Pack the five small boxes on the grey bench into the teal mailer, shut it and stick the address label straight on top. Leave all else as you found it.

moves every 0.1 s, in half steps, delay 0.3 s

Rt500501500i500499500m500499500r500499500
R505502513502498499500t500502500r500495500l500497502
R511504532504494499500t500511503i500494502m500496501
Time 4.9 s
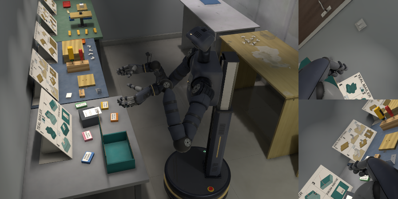C536 R454755673427517434434508575096t515488623i521606624m504606625r487607622l472604602e534811725 L464722569408509539536478591096t515512623i521394624m504394625r487393622l472396602e539773526

R519506557508490497500t500503501i500497501m500496500
R528510581511486496500e545486601
R532512595513484495500e563474622
R534512598515482495500
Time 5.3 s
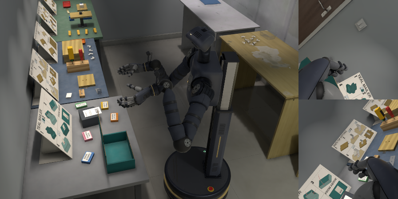C536 R457757682431521431430506572092t515494625i521600626m504602626r488602622l472601604e538811732 L464722569408509539536478591096t515512623i521394624m504394625r487393622l472396602e539773526

R534512598515482495500
R536512598515482495500
R536512598513482495500
R536512598513480495500
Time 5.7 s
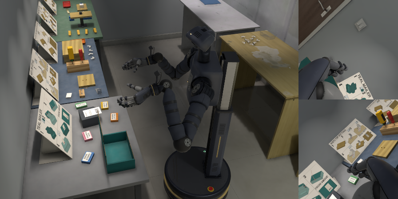C536 R464760701440530426423502564092t515492624i521598627m504602625r487602622l472601604e554803759 L464722569408509539536478591096t515512623i521394624m504394625r487393622l472396602e539773526

R534512598515480495500
R533510596515482495500e578458530
R533510596515482495500e558482510
R533512596515482495500
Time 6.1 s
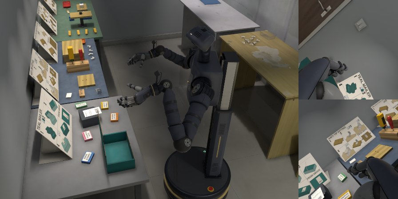C536 R473763723452541422414498552092t515492624i521598627m504602625r487602622l472601604e578789776 L464722569408509539536478591096t515512623i521394624m504394625r487393622l472396602e539773526

R533512596515482495500
R533512596515480495500
R533512596515480495500
R533512596515480495500
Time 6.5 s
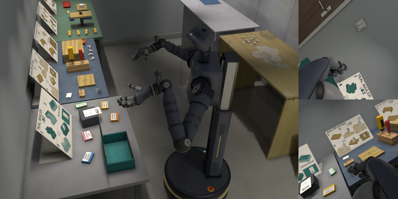C536 R481765744464551422408496540092t515492624i521598627m504602625r487602622l472601604e588786777 L464722569408509539536478591096t515512623i521394624m504394625r487393622l472396602e539773526

R533514596515480495500
R533512596515482495500
R533512596515482495500
R534514594515482495500
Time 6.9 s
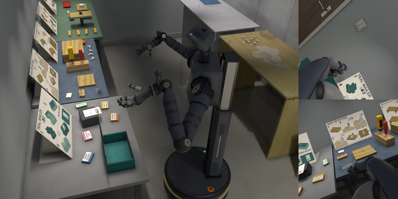C536 R489769765478561424403496525092t515492624i521598627m504602625r487602622l472601604e588784778 L464722569408509539536478591096t515512623i521394624m504394625r487393622l472396602e539773526

R532512595515482495500
R531512591515482495500
R526510576513486495500
R518508553509490497500e493460515
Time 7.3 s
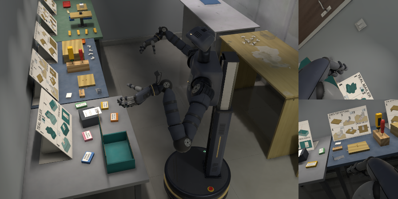C536 R497772787490569428401498512092t515492624i521598627m504602625r487602622l472601604e585776782 L464722569408509539536478591096t515512623i521394624m504394625r487393622l472396602e539773526

R512504530506494498500
hold
R501500502502500499500
hold
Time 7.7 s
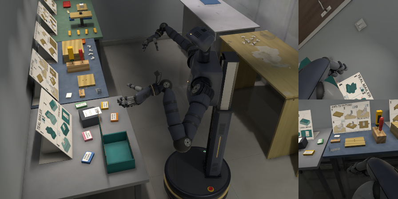C536 R502774799498574433400499503092t515492624i521598627m504602625r487602622l472601604e583768786 L464722569408509539536478591096t515512623i521394624m504394625r487393622l472396602e539773526

hold
B501500502
B502500507
B504500515
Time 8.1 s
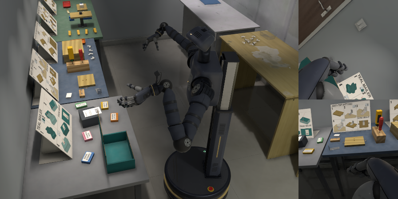C536 R502774800498574433400500503092t515492624i521598627m504602625r487602622l472601604e583768786 L464722569408509539536478591096t515512623i521394624m504394625r487393622l472396602e539773526

B506500524
R497500497 L499500498 B507500531
B509500537
L501500497 B511500544
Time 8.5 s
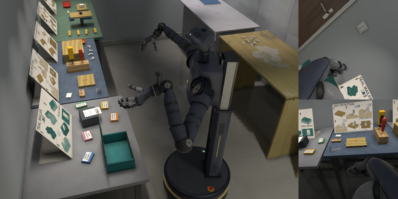C536 R494774796500574433400500499092t515492624i521598627m504602625r487602622l472601604e576768785 L466722564407509535532479592096t515512623i521394624m504394625r487393622l472396602e542773524

B513501551
R497500499 L499502498 B515501556
R497498497 B516501561
B517501565
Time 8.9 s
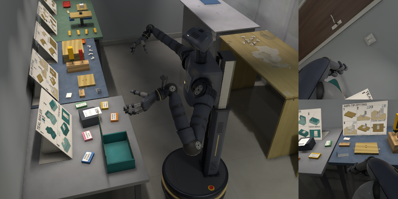C536 R467774779511574434401500484092t515492624i521598627m504602625r487602622l472601604e553768782 L475722545402509520518479596096t515512623i521394624m504394625r487393622l472396602e555773518

L502500499 B518501570
B519501574
R499500498 L501500497 B520502578
B520502580
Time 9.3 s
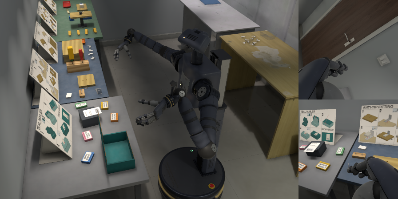C536 R440774754522574437406500467092t515492624i521598627m504602625r487602622l472601604e521768771 L489722526400509503501478598096t515512623i521394624m504394625r487393622l472396602e574773513

B521502580
B521502581
B521502582
B521502582
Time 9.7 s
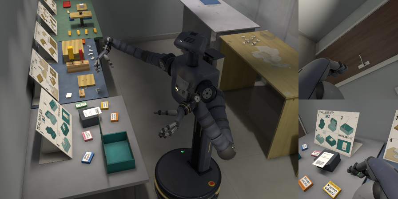C536 R410774713537574444417500445092t515492624i521598627m504602625r487602622l472601604e485768749 L514722503403509478477478595096t515512623i521394624m504394625r487393622l472396602e600773512

B521502580
B520502579
B520502576
B519502573
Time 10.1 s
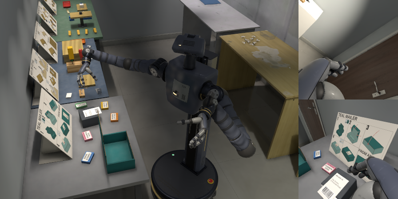C536 R391774664550574455433500425092t515492624i521598627m504602625r487602622l472601604e454768718 L544722487411509455454478586096t515512623i521394624m504394625r487393622l472396602e625773517

B518502569
B517501565
B516501560
R501500502 B514501555
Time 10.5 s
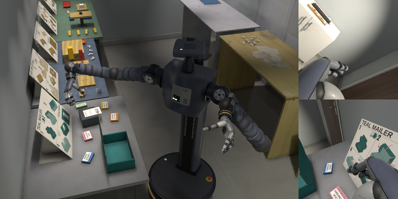C536 R385774617559574468452500412092t515492624i521598627m504602625r487602622l472601604e434768684 L574722480424509436436478573096t515512623i521394624m504394625r487393622l472396602e646773528

B512501550
L498500501 B511501544
B509501537
R499500503 B507501530
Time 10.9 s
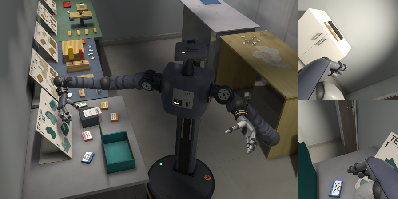C536 R388774579564574479469500405092t515492624i521598627m504602625r487602622l472601604e424768656 L599722479437509423423478560096t515512623i521394624m504394625r487393622l472396602e659773538

B506501523
B504501516
R499500504 L498498501 B502501508
hold
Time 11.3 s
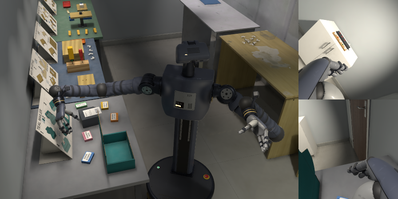C536 R391774563565574484477500403092t515492624i521598627m504602625r487602622l472601604e421768640 L609722480444509418419478554096t515512623i521394624m504394625r487393622l472396602e666773545

hold
hold
hold
B500500500
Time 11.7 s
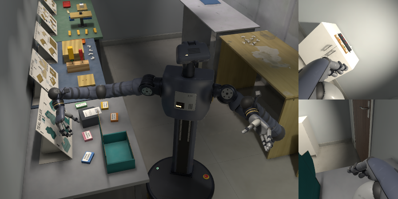C536 R391774561565574485478500402092t515492624i521598627m504602625r487602622l472601604e420768638 L611722480445509417418478553096t515512623i521394624m504394625r487393622l472396602e667773545

Ri500504499m500498500
Rt500499500i498505499m500481498r500491501l500497501
Rt500497499i496506498m500458484r500460492l502478506
Rt500496499i495505498m502449460r502443468l506448494
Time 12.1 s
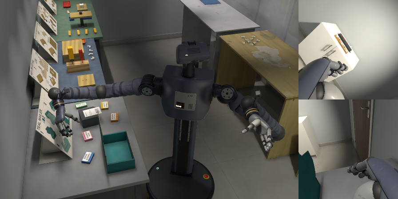C536 R391774561565574485478500402092t515492624i521598627m504601625r487602622l472601604e420768638 L611722480445509417418478553096t515512623i521394624m504394625r487393622l472396602e667773545

Rm502464457r503452451l507442467
Ri498502499m502485471r502479455l505464451
Rr501496476l501492465
Rm500499494l500502485
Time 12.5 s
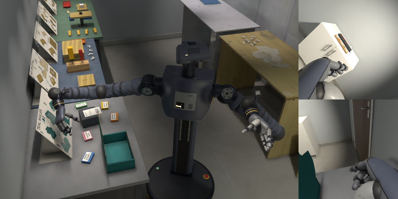C536 R391774561565574485478500402072t515488623i516605624m506545584r490540582l478540586e420768638 L611722480445509417418478553096t515512623i521394624m504394625r487393622l472396602e667773545

Ri500499500m500500495r500501497
R500510500t500501501i500498501l501500497
R502528499t500511503i500489503m500500497r500500498
R503550497t500503501i500501500m501500500r500499500l500500499
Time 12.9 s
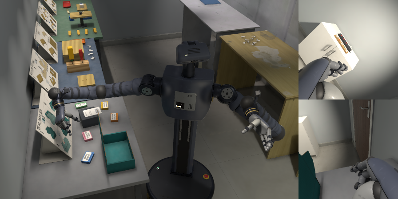C536 R391774561565574485478500402069t515488623i515601625m506544575r490540567l479539561e420768638 L611722480445509417418478553096t515512623i521394624m504394625r487393622l472396602e667773545

R502572495t500508502i500493501m500500499r500500499l500500499
R504586494500498500500t500498499i500505498m500500501r500500501l500499500
R504592494
R504590494e513528502
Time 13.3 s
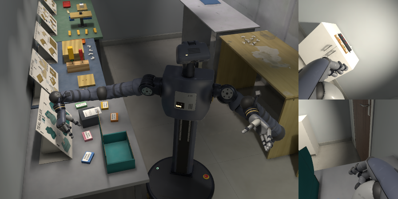C536 R392787560565574485478500402058t515495625i515594627m506544573r490540565l479539559e422773638 L611722480445509417418478553096t515512623i521394624m504394625r487393622l472396602e667773545

R505584496
R503570497
R503550497
R501528497
